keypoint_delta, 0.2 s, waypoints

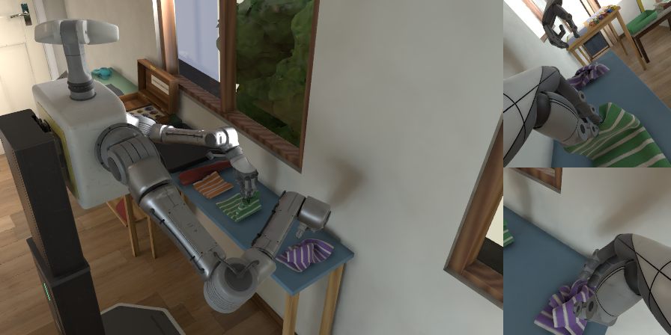R 192 984 1102, -28 94 20, 60 0 80, 32, tips 15 27 134, 26 75 135, 7 75 135, -11 43 71. L 9 1038 1359, 14 98 -15, -64 20 74, 0, tips 17 -40 135, 26 -56 136, 7 -54 136, -11 -47 61. Base. Camera 1137, 1 56 83, 100 -3 0

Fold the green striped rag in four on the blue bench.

R500500500497500497503500504t500500500i500500500m500500500r500501500 L483506523506498488505496488t501486496i498507498m499507497r500500500 B500500500
